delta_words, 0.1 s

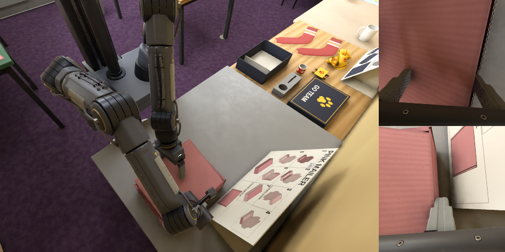R 62 757 157, 35 88 32, 67 0 -74, 0. L -50 717 284, 9 94 -32, -68 29 68, 97. Base. Camera 832, 1 83 55, 100 -2 0

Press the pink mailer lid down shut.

R away 1 tipaway 0 L down 3 near 1 tipleft 1 close 3 B500500500
